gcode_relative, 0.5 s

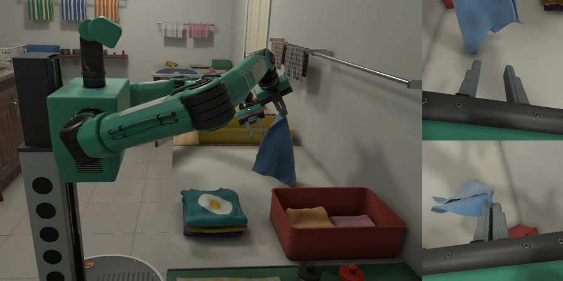R 685 -67 300, 52 26 -82, 86 -16 49, 3. L 652 125 156, 18 -81 -57, -93 5 -36, 34. Base. Camera 315 -1192 610, 11 93 -34, 99 -10 3

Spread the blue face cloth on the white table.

T1 G91 G1 X-35.0 Y17.1 Z30.7 A-4.0 B-4.2 C6.3 S3.3
T2 G91 G1 X-8.7 Y7.0 Z4.3 A-7.1 B12.7 C-0.3 S34.2
